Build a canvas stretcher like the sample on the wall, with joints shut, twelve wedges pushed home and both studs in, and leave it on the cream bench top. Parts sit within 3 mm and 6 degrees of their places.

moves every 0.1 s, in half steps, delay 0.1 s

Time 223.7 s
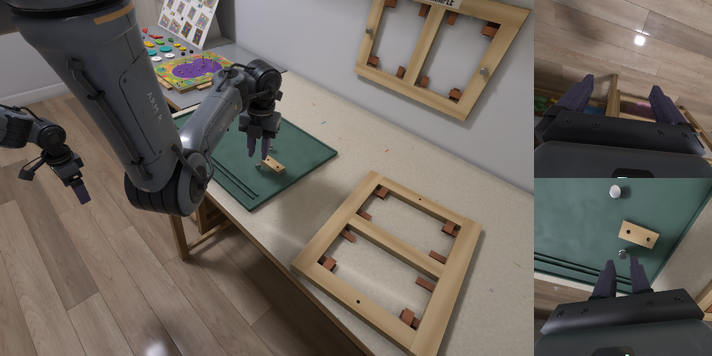C544 R500632408500600500596500471026e468578328 L364676407500600500425500566094e335557351

R500522502
R500534500
R500538500
R500536500
R500524500
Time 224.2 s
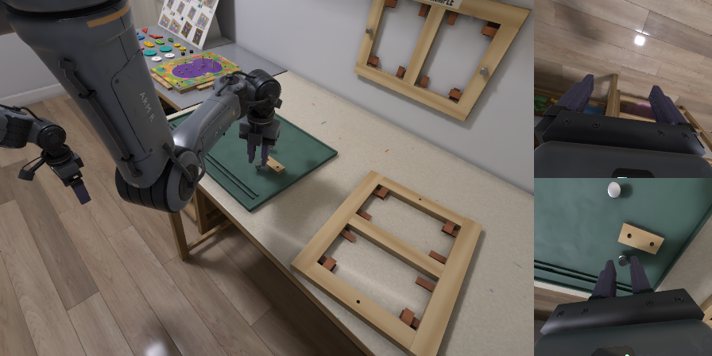C544 R501639409500600500596500471026e464578331 L364676407500600500425500566094e335557351

R500512500
R502504500
hold
R500500500
R500500500500500500482
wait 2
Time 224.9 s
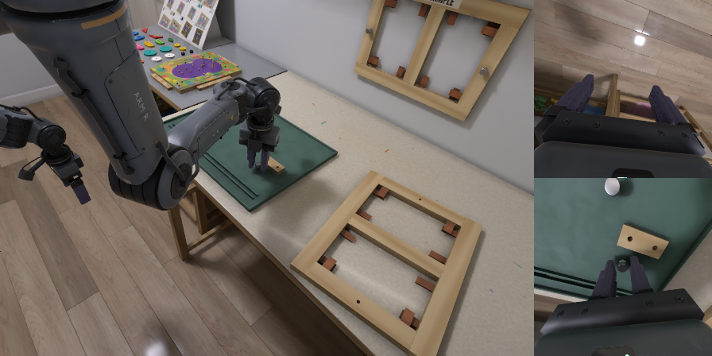C544 R501642408500600500596500471026e461578332 L364676407500600500425500566094e335557351

hold
hold
hold
hold
R500500500500500500494
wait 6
R500490500
R500478500
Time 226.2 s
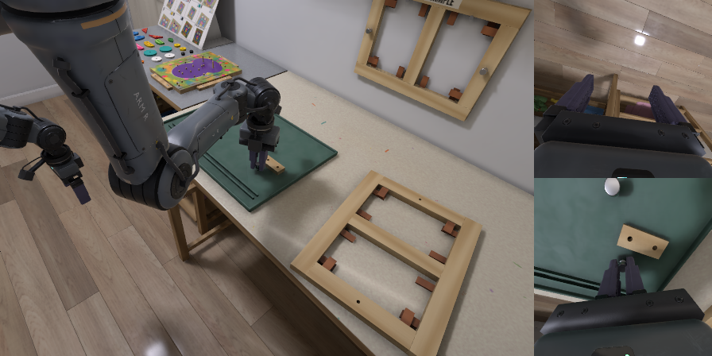C544 R501642408500600500596500471014e461578332 L364676407500600500425500566094e335557351

R510462497
R521454491
R546464480
R569482469
R586492461
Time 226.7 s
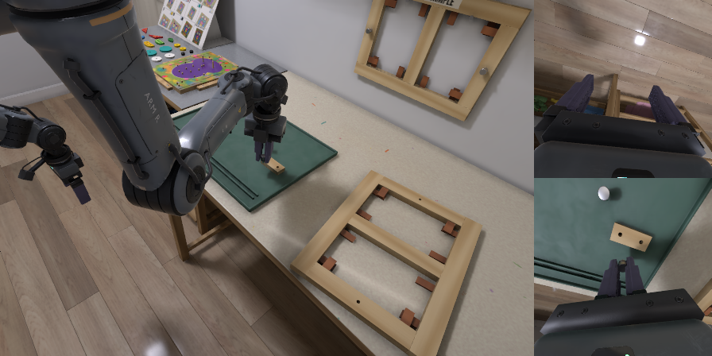C544 R506633406500600500596500471014e468578329 L364676407500600500425500566094e335557351

R594498458
R598500458
R598500458
R596500458
R596500458
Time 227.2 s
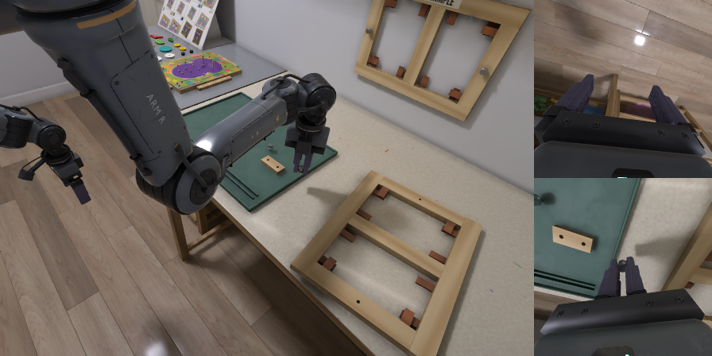C544 R531632395499600500596501471014e472577331 L364676407500600500425500566094e335557351

R598500458
R598498458
R596498458498500500500
R596500458
R598500458
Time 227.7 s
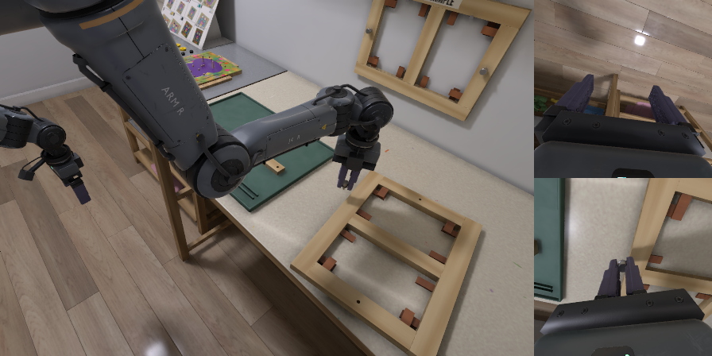C544 R556632384499600500596501471014e484573337 L364676407500600500425500566094e335557351

R596498460
R586498463
R574498467
R550500478
R525500489
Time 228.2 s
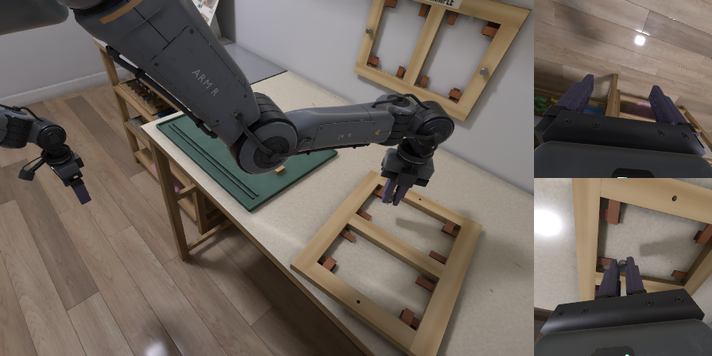C544 R583632372499600499596501471014e501564341 L364676407500600500425500566094e335557351

R508500497
hold
hold
B502500500
B510497500
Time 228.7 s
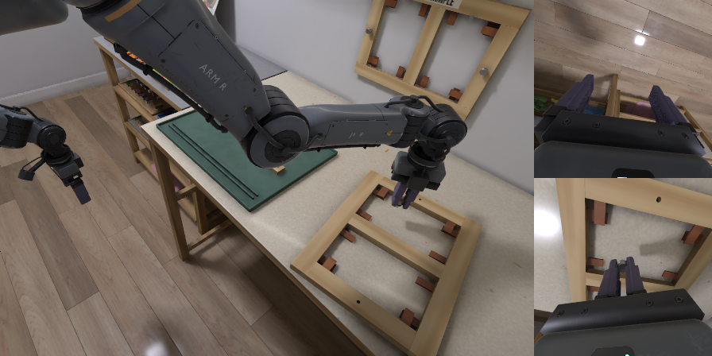C544 R586632370499600499596500471014e503562342 L364676407500600500425500566094e335557351

B523493500
B537489500
B545486500
B545486499
B536489499
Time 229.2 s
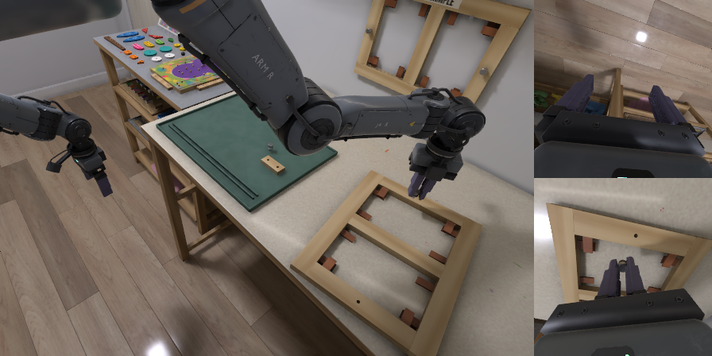C544 R602632380500600499596500471014e516562350 L380676417500600500425500566094e348557359

B522493500
hold
R493504495
hold
hold
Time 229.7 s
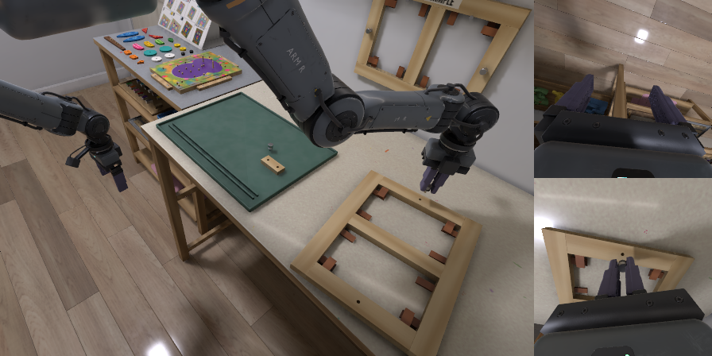C544 R608632384499600499596500471014e526562356 L386677421500600500425500566094e357557365

hold
hold
hold
hold
hold
